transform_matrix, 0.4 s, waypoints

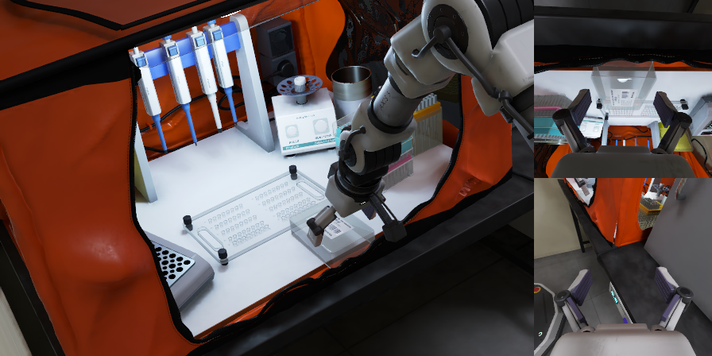R 553 -283 99, 52 77 -37, 85 -48 21, 96. L 645 254 47, 44 1 -90, 0 100 1, 96. Camera -154 754 758, 76 -37 -54, -51 -85 -15
right matrix: 0.017 0.853 0.522 0.553 0.419 -0.480 0.771 -0.283 0.908 0.206 -0.365 0.099; gripper: 0.096
left matrix: -0.898 0.000 0.440 0.645 0.005 1.000 0.009 0.254 -0.440 0.010 -0.898 0.047; gripper: 0.096

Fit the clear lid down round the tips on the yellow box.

right matrix: 0.016 0.853 0.522 0.552 0.420 -0.480 0.770 -0.283 0.908 0.207 -0.365 0.099
left matrix: -0.897 0.000 0.442 0.646 0.005 1.000 0.009 0.254 -0.442 0.010 -0.897 0.036
